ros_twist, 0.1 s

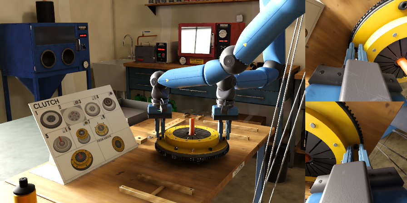R 273 -59 904, 0 0 -100, -100 1 0, 17. L 528 -83 904, 0 0 -100, -100 1 0, 11. Base. Camera 516 1194 1343, 3 -97 -23, -100 -3 -1

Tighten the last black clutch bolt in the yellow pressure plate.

right_twist: {linear: {x: -0.020, y: -0.011, z: 0.000}, angular: {x: 0.00, y: -0.03, z: 2.14}}
right_gripper: {position: 0.026}
left_twist: {linear: {x: 0.011, y: 0.009, z: 0.000}, angular: {x: 0.00, y: 0.00, z: 2.13}}
left_gripper: {position: 0.026}
cmd_vel: {linear: {x: 0.000, y: 0.000}, angular: {z: 0.00}}
